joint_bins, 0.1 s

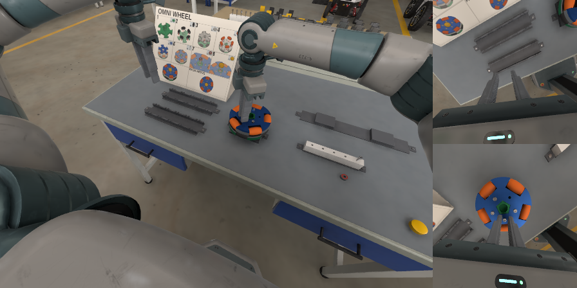R joints 95 -4 -91 81 -85 89 -44, 564 155 93, 0 0 -100, -78 -63 0, 17. L joints 113 73 -99 108 100 -100 18, 510 475 184, 0 0 -100, -30 -95 0, 35. Torso joints 607. Base. Camera 122 37 524, 54 27 -80, 45 -89 0

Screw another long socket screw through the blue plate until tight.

127 128 129 128 127 129 85 34 128 128 128 128 128 128 128 69 128 128 128 128
